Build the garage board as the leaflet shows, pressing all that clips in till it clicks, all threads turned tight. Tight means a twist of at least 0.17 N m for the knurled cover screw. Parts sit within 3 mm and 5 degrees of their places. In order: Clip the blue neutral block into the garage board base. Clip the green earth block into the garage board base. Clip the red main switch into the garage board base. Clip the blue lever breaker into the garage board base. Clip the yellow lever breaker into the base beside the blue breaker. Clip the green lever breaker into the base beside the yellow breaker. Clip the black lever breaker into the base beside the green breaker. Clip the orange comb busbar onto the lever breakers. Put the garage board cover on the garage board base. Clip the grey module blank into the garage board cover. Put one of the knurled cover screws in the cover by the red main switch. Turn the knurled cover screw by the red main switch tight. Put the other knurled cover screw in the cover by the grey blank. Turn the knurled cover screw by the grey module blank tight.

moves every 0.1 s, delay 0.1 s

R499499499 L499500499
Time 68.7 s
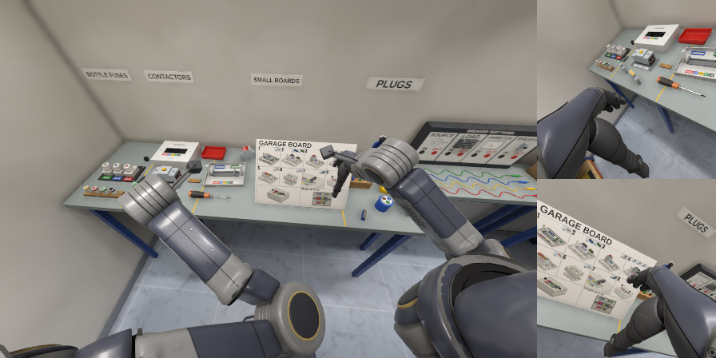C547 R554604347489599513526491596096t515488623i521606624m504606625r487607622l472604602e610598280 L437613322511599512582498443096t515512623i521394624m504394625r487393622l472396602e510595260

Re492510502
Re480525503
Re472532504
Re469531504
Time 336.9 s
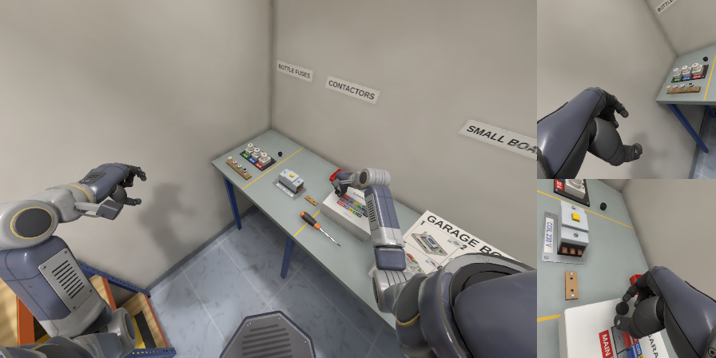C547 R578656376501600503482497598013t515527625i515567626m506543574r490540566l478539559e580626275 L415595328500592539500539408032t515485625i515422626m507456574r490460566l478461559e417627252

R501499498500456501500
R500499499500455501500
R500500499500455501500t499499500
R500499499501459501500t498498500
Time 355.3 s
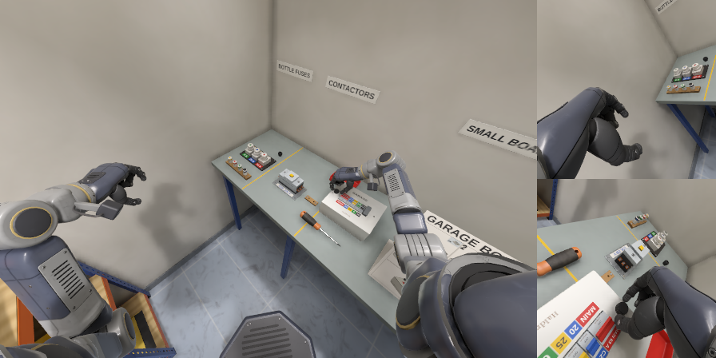C547 R577656377498600502409497542013t515528624i515567626m507544574r490541565l478539560e591608293 L415594328500592539500539408032t515485624i515422626m507456574r490460566l478461559e417626252

R498502498
hold
hold
R500500499
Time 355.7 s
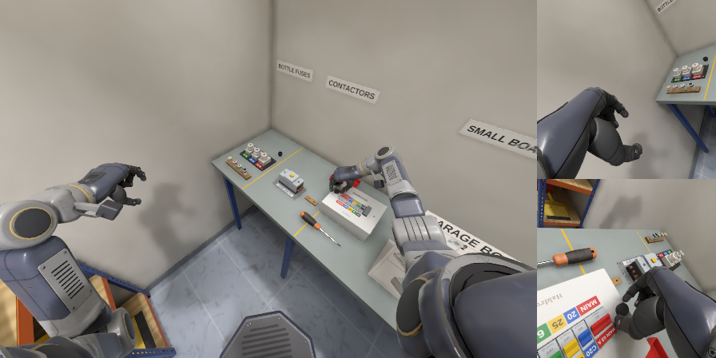C547 R577656377497600502403497524013t515527624i515566626m507544574r490540566l479539560e591603299 L416594328500592539500539408032t515485624i515422626m507456574r490460566l478461559e417626251

hold
Rt500503500i500495500
R500499500t500504500i500494500
Rt500504500i500494500
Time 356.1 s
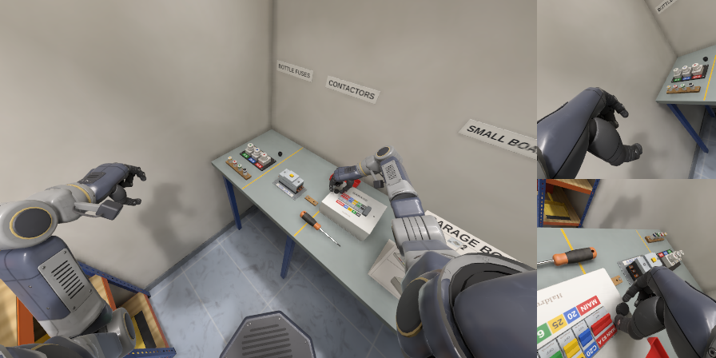C547 R577657377497600502403497525011t515528624i515564626m507544574r490540566l479539560e590603299 L415595328500592539500539408032t515485625i515422626m507456574r490460566l478461559e417626251

R500499500t500501500i500497499
R500499500500503500500t500508498i501491497m500500499r500500499l500500499
R500499500500510500500t501516495i503484494m500500497r500500497l501500497e504507490
R501500499501519500500t501520493i503480492
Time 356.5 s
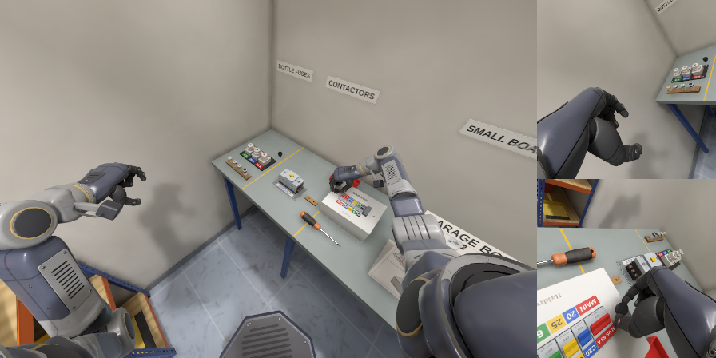C547 R577657378497600501404497528009t515529624i515562625m507544574r490540565l478539559e591605297 L415594328500592539500539408032t515485625i515422626m507456574r490460566l478461559e417626252

R501500499500530500500m500500497r500500497l501501497
R500500499500540500500t501520494m500500497r500500497l501501497
R500500499500544500500m500500497
R499500499500543500500m500500497r500500497l500500498
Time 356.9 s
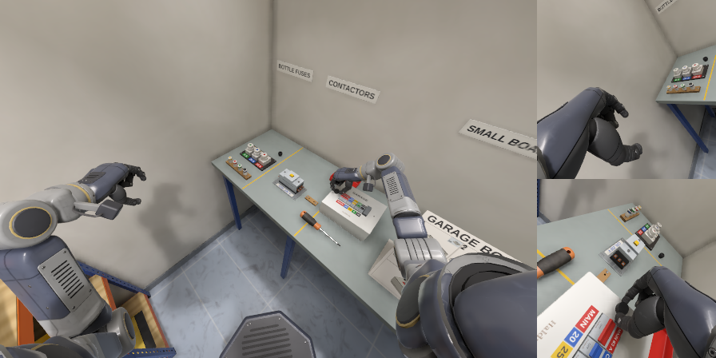C547 R577657378498600503423497564007t515530624i515561625m507544570r490540562l479540556e591614287 L415594328500592539500539408032t515485625i515422626m507456574r490460566l478461559e417626252

R499501500500541500500
R499501500500540500500m500500497r500501497l500500498
R499501499500539499500
R499501500500539499500m500500497r500501498l500501498e484509496
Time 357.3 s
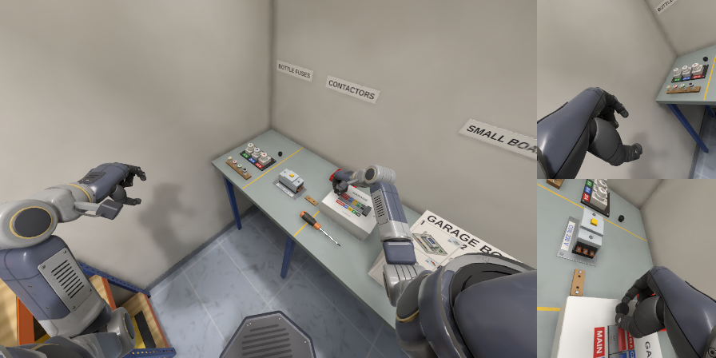C547 R577657378500600503483497598008t514530624i515561625m507544566r490541558l479540553e581625275 L415594328500592539500539408032t515485625i515422626m507456574r490460566l478461559e417626252

R499501500500538500500
R499500499500538500500t504520493i503481493m500501497r500501499
R499500499499540500500
R498501499499542500500
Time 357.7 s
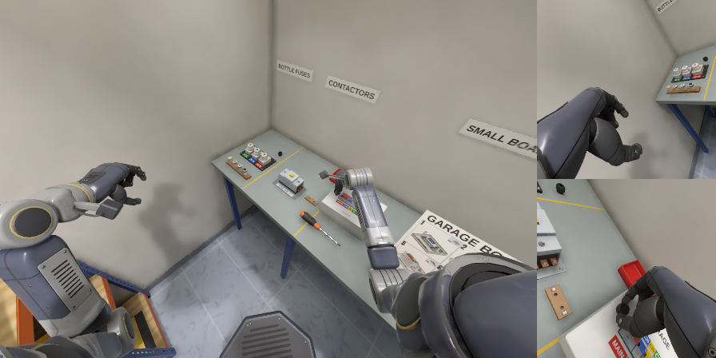C547 R577656378502600503532496595008t513530624i515561625m507544564r490541557l478541552e576627276 L415594328500592539500539408032t515485625i515422626m507456574r490460566l478461559e417626252

R498500499499544499500r499501499l500501499
R498500499499545499500e489484536
R498500500499546500500
R498500499499546500500
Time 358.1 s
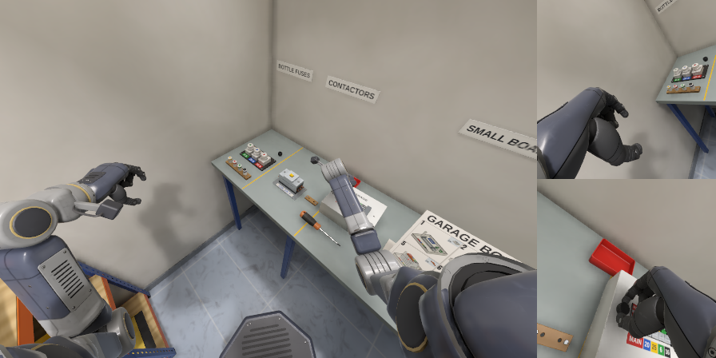C547 R577657378503600501583497556007t513531624i515562625m507545563r490542556l478542551e571623287 L415594328500592539500539408032t515485625i515422626m507456574r490460566l478461559e417626252

R498500499499546500500
R498500500499545500500
R497499499499540500500t506519494r500501500
R497499498499533500500
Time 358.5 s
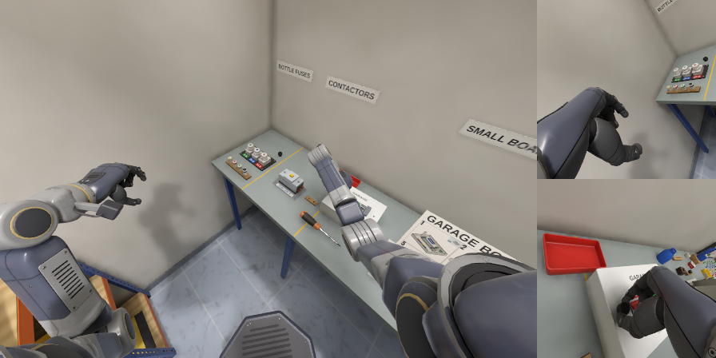C547 R577657378503600499599497490007t513531624i515562625m507545562r490542556l478542551e563613304 L415595328500592539500539408032t515485625i515422626m507456574r490460566l478461559e417626252

R497499498499519501500
R497499499499507501500
hold
hold
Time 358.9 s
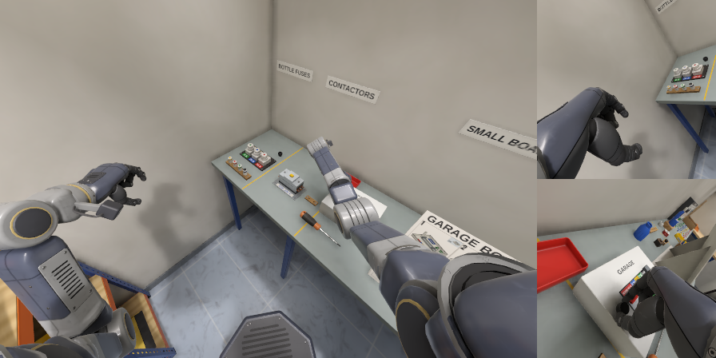C547 R577657378503600498591496460007t515531624i515562626m507545562r490543556l478542551e558604312 L415595328500592539500539408032t515485625i515422626m507456574r490460566l478461559e417626251

R499497498t503514496i503484495
R500495497500498501500t501505499i501495499
R500495497500491501500t499500500i500501500
R500495498499481501500t499499500i499502500
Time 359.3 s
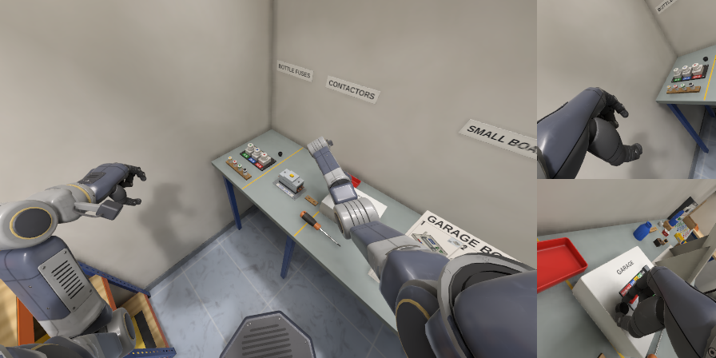C547 R577657377503600498593497462009t515530624i516563626m507545562r490543556l478542551e559607309 L415595328500592538500538408032t515485624i515422626m507456574r490460566l478461559e417626251

R500496498499469501500t499497499i499503499e517524476
R499498497500459500500e521529467
R499500497500455500500i500502500
R499500499500454500500t500500501m500499504r500499502l500499501
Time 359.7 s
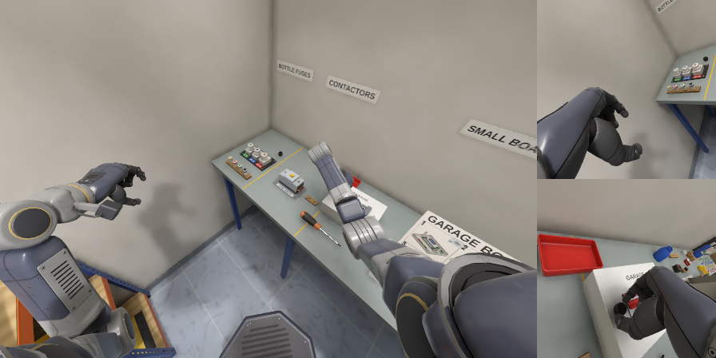C547 R578655377503600499600497504013t515528624i515566625m507545562r490543556l478542551e566615300 L416594328500592539500539408032t515485625i515422626m507456574r490460566l478461559e417626251

R500500499500454500500m499499506r500498506l501498505
R500500499500455501500r500499504l500499504
R500500499500455501500r500497504l501498504e514512469
R500499498501456500500m500498504r500498504l501499504
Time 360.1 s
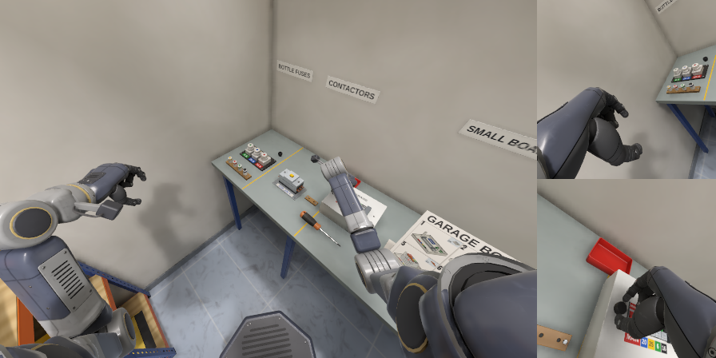C547 R577656377503600501575497566013t515527625i515567626m506544568r490542560l478540554e572625284 L415595328500592539500539408032t515485625i515422626m507456574r490460566l478461559e417626251

R501499498501458500500t500499500m500499504l501499504
R501500499500460500500m500499504
R501500499500461500500r500500502e518494495
R501499499500462501500m500501502l500500501
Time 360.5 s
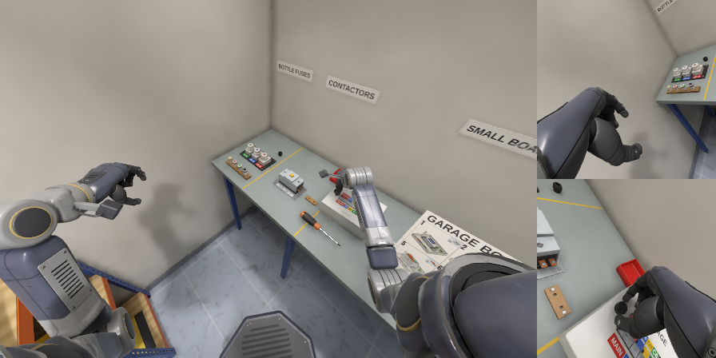C547 R577655377502600503520497598013t515527625i515567626m506542572r490540564l479539559e577627275 L415594328500592539500539408032t515485625i515422626m507456574r490460566l478461559e417626252

R501500499500462501500r500501501
R500500499500461500500
R500499498500460500500m500501501
R501499498500458501500
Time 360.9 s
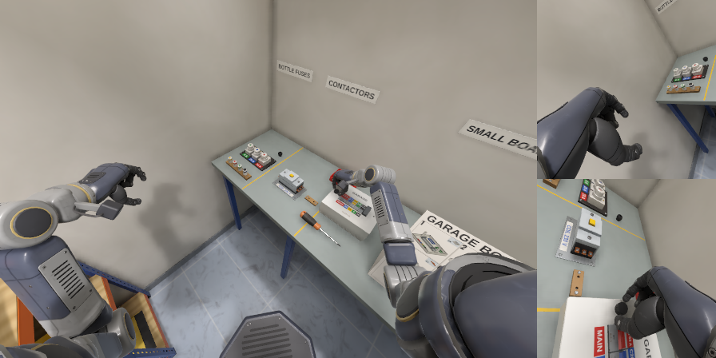C547 R577656377500600503464497593013t515527625i515567626m506543573r490540566l478539560e586622277 L415595328500592539500539408032t515485625i515422626m507456574r490460566l478461559e417626252

R501499499500456501500
R500499499500456500500t500499500
R499499499500461500500
R498499500500468501500
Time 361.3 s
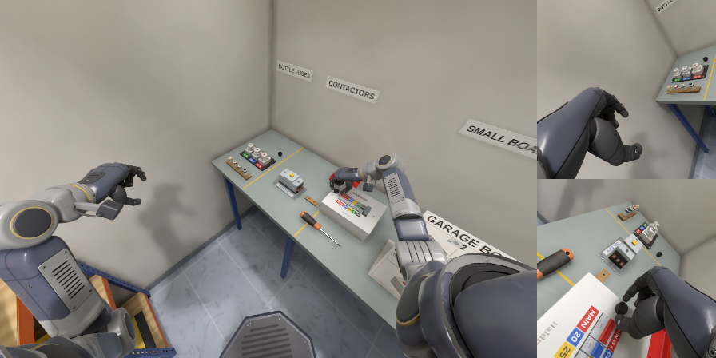C547 R577656377498600502415497553013t515527624i515567626m506544574r490540566l478539560e592611290 L415595328500592539500539408032t515485625i515422626m507456574r490460566l478461559e417626252

R498500499500481501500
R499502498
hold
R500501498
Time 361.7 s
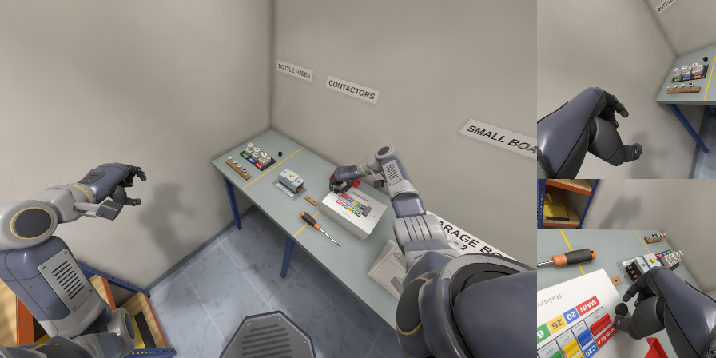C547 R577656377497600502403496524013t515527624i515567626m506544574r490540566l478539560e591603299 L416595328500592539500539408032t515485624i515422626m507456574r490460566l478461559e417626251

hold
hold
R499499500t500504500i500495500
R500499501t500505500i501494500
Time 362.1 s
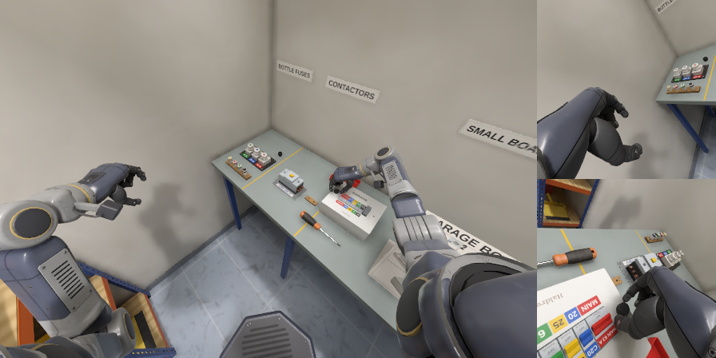C547 R577657377497600502403496525013t515527624i515567626m506544574r490540566l478539560e591603299 L415595328500592539500539408032t515485624i515422626m507456574r490460566l478461559e417626251

Rt500505500i501494500
R500499500501502500500t499499500i500495500
R500499499501510500500t500507498i501491497m500500499l501500499
R500500499500519499500t501515495i502485494m500500497r500500497l501500497
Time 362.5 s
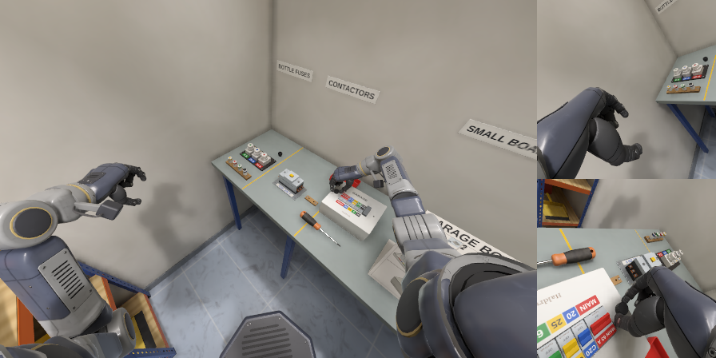C547 R577657378497600502403496526009t516529625i516563626m506544574r490540566l478539560e591603299 L415595328500592539500539408032t515485625i515422626m507456574r490460566l478461559e417626252

R501501499499531499500t502522493i504480492e503524470
R501500499500540500500i503481493m500500497r500500497
R500500498501543500500m500500497r500500497l501501497
R500500499500543500500i502480492m500500497
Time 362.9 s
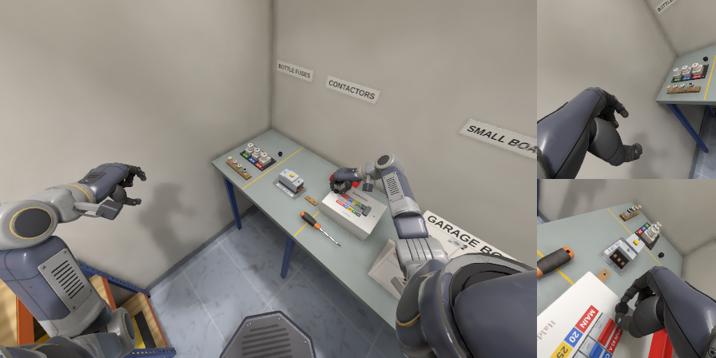C547 R577657378498600503423497564007t515531624i517561626m506544571r490540563l479539557e592613286 L415594328500592539500539408032t515485625i515422626m507456574r490460566l478461559e417626252

R500500499500541500500m500500497r500500497
R500500499500540500500m500500497r500501497l500500498
R500501499500539500500
R499500500500538500500t504520493m500500497r500501497l500500498
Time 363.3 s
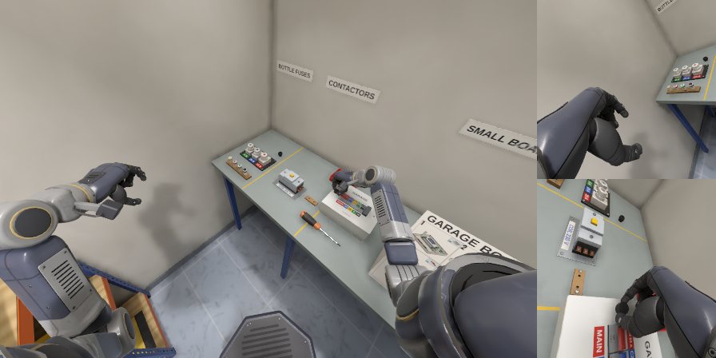C547 R577657378500600504475497597007t514531624i517561626m506544567r490540559l479540554e584623276 L415594328500592539500539408032t515485625i515422626m507456574r490460566l478461559e417626252

R499500499499538499500
R500500499499539499500m500500497r500501498l500501499e487502509
R500500499500540500500
R499500499500541500500
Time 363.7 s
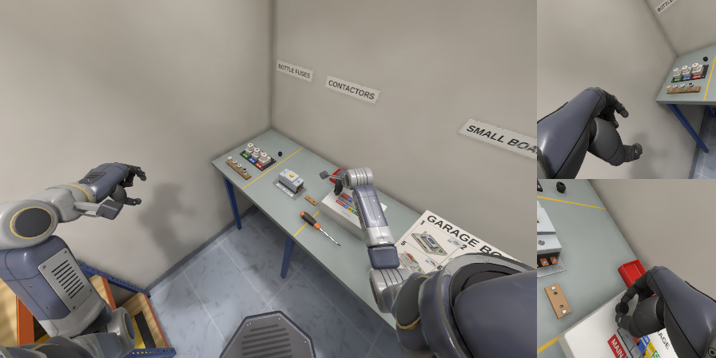C547 R577657378502600503539497592007t515531624i517561625m507544564r490542557l479540552e576626277 L415594328500592539500539408032t515485624i515422626m507456574r490460566l478461559e417626252

R499500500499544499500m500501499r499502499l500501499
R500500500499546499500
R500500500500546500500e487481540
R500499500499546500500t506520494i502481493
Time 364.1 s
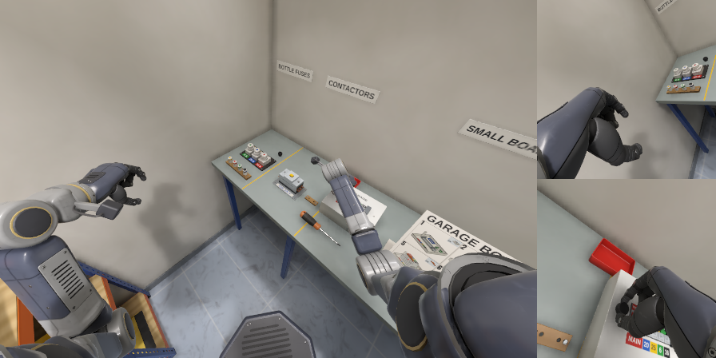C547 R577657378503600501583497556008t514530624i517561625m507545563r490543556l478542551e571623287 L415594328500592539500539408032t515485625i515422626m507456574r490460566l478461559e417626252

R500499500499547500500
R500499500499546500500
R500499499499540500500
R500499499499533500500
